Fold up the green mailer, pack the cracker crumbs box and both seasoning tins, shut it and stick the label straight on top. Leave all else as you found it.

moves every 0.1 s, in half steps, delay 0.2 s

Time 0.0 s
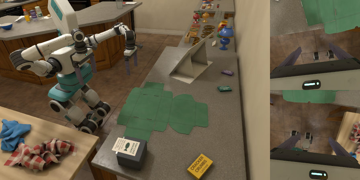C537 R419645479500600500462500408128e353593447 L483671543500600500462500408128e461614614

hold
R500496500 L500496500
R500486500e500486500 L500486500e500486500
R500474500e500472500 L500474500e500472500
R500462500e500462500 L500462500e500462500
R500454500e501458501 L500454500e499458499
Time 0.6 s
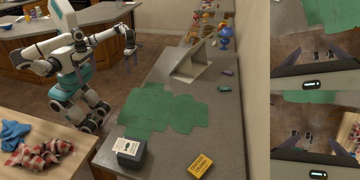C537 R419642479500600500462500408128e353592448 L483669543500600500462500408128e461613614

R500450500e500456503 L500450500e499456499
R500456500e499458501 L500456500e500460500
R500460500e500460500 L500460500e500460500
R500462500e500460500 L500462500e500460500
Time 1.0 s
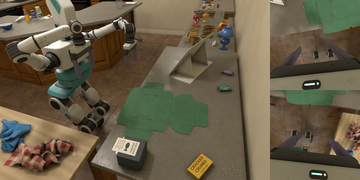C537 R419632479500600500462500408128e353583448 L483659543500600500462500408128e461604614

R500460500e500460500 L500460500e500460500
R500460500e500460500 L500460500e500460500
R500460500e500460500 L500462500e500460500
R500462500e500462500 L500462500e500462500
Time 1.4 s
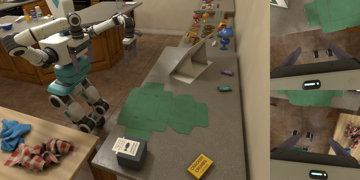C537 R419623479500600500462500408128e353574448 L483650543500600500462500408128e461595614

R500464500e500462500 L500464500e500464500
R500464500e500462500 L500464500e500462500
R500462500e500462500 L500462500e500462500
R500462500e500462500 L500462500e500462500
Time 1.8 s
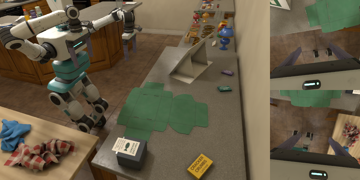C537 R419615479500600500462500408128e353565448 L483641543500600500462500408128e461587614

R500468500e500464497 L500468500e501464501
R500478500e500470494 L500478500e503470503
hold
hold
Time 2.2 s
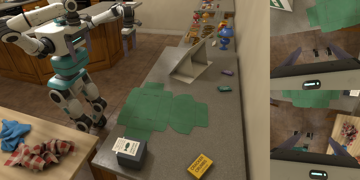C537 R419607479500600500462500408128e353557448 L483634543500600500462500408128e461578614

R500500500
hold
hold
R506528492526522492500 L500498500
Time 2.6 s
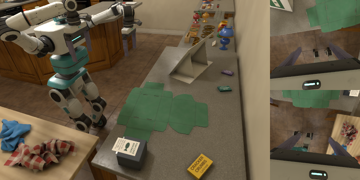C537 R419607479500600500462500408128e353555447 L483633543500600500462500407128e462577614

R513558482551544484500
R510566476561554482500
R509558480558556485500
R510550485555556488500
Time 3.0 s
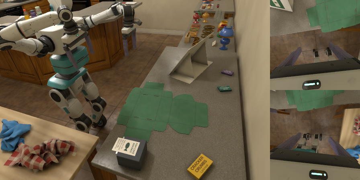C537 R421615477510597523444525421128e346564441 L483633543500600500462500407128e462576614

R510544485557558489500
R512538486558558491500
R513528487557556492500
R519518490558554494500
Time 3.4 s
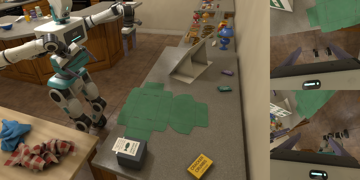C537 R423627473539574555422558477128e324593433 L483633543500600500462500408128e462576614

R523512492561552494500
R527506493562550495500
R531500495564548497500e453554529
R538496496566546499500e464534524
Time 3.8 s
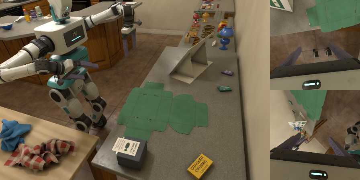C537 R427630471563548561426560530128e313609436 L483633543500600500462500408128e462576614

R542498498569542502500
R547500499571538507500
R548506501572534511500
R548516506571528515500
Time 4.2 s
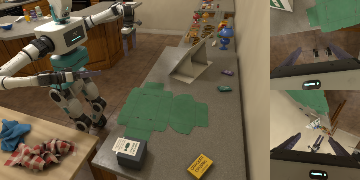C537 R436629471583518553444530577128e305618441 L483633543500600500462500407128e462576614

R548526512568524521500
R544534516563520528500
R538540519560516531500
R535546522559514532500
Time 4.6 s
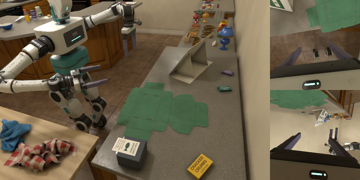C537 R446634473591505540462476589128e309622440 L483633543500600500462500408128e462576614

R531552523557512536500
R522556523557512539500
R517558523557512542500
R514558523560512542500
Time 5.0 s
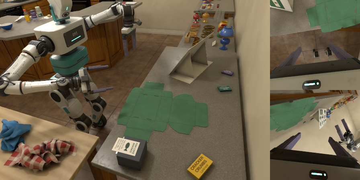C537 R454646478593514534486427567128e320623436 L483633543500600500462500408128e462576614

R511552520556514540500
R504532516535508527500
hold
R497504500501500501500
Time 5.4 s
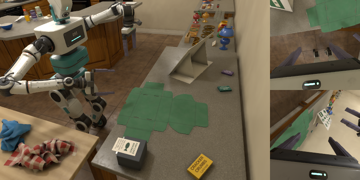C537 R457656482591525533512407536128e326622434 L483633543500600500462500408128e462576614

hold
hold
R505514514528506517500
R512530530556514535500
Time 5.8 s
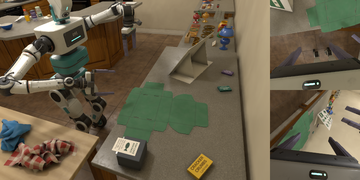C537 R457656482590526534514407533128e327621434 L483633543500600500462500408128e462576614

R515530541566516542500
R512526547566516545500e542510498
R512518552563516548500e547512499
R509514555562516552500e548512501
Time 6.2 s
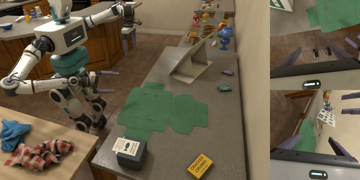C537 R460662490585536538543411486128e336622433 L483633543500600500462500408128e462576614

R502514540550520557500e545508501
R490514518539526563500e541498499
R476510478522534563500
R463506444505540559500
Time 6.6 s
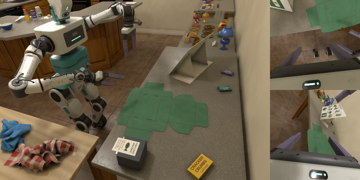C537 R460665499575551543567443452128e344624433 L483633543500600500462500408128e462576614

R443502427491540556500
R425500423481538555500
R405508428475534555500
R398512441474528553500
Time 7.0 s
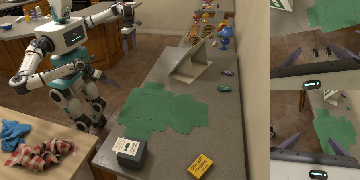C537 R450666487556579524567475430128e348619432 L483633543500600500462500408128e462576614

R434508464483516534500
R478504486493504513500
R496504496497500503500
R500502500
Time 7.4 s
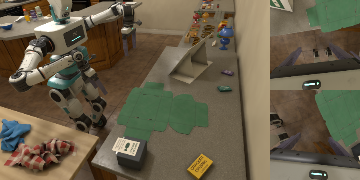C537 R434668477532595505560483422128e351615431 L483633543500600500462500408128e462576614

hold
B501500499
B505500492
B512500480
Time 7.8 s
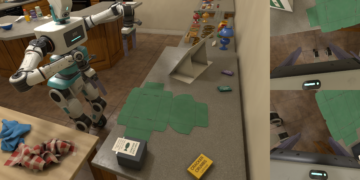C537 R434668477531595504561483422128e351615431 L483633543500600500462500408128e462576614

B521499465
R500502497 L501502496 B529499452
B536498442
R500500497 B541498434
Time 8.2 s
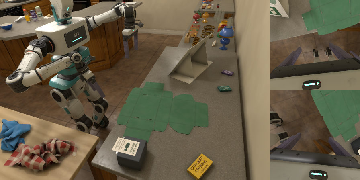C537 R432668468532595501554483418128e348615430 L487633530500600500455500411128e469576606

L500500497 B543497429
B543497428
B542497430
B539498435
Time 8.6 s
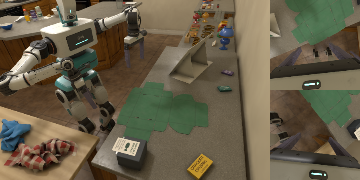C537 R426668445531595495536483408128e336615426 L492633495500600500438500422128e489576574

B534498444
R499500502 B528498454
B520499467
L501500503 B511500481
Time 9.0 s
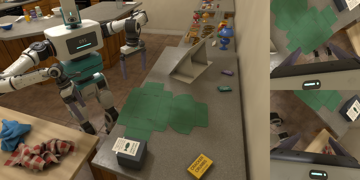C537 R416668426530595489519483403128e323615424 L490633462500600500424500435128e503576539

R501498502 B504500495
R503498503 L501498504 B504500509
B509500522
L504502499 B515501534
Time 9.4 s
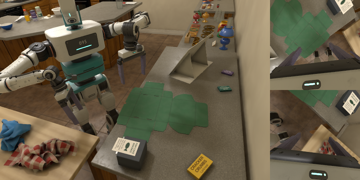C537 R414668422529595488515483403128e321615422 L490633455500600500421500438128e506577527

B521501544
R502500501 L503500503 B525501554
R502500501 B529501562
B531502569
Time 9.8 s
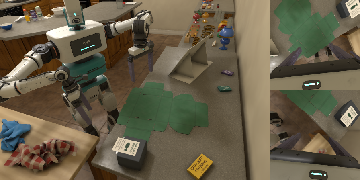C537 R432668420530595491525483405128e335615413 L503633461500600500429500430128e511577534

B533503573
R502500501 B534503575
B534502575
B533502574
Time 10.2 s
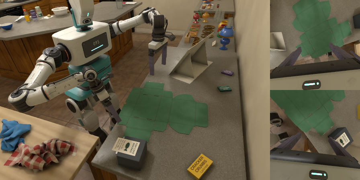C537 R467668422531595498545483412128e372615394 L528633477500600500445500416128e519577549

B531502570
B529502564
B525501556
R499500498500500500500 B521501546
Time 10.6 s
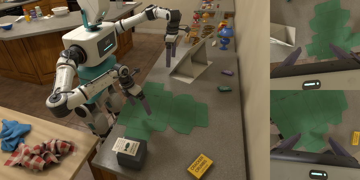C537 R501668431531595505563483424128e416615384 L548633499500600500465500406128e524577567

B516501536
L499500498 B511500525
B506500512
R496498498 L498498497
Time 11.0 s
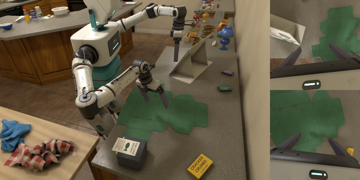C537 R521668440530595509573483433128e446615382 L558633514500600500478500402128e525577580

hold
hold
hold
R508502497499500503500 L494506494497500499476
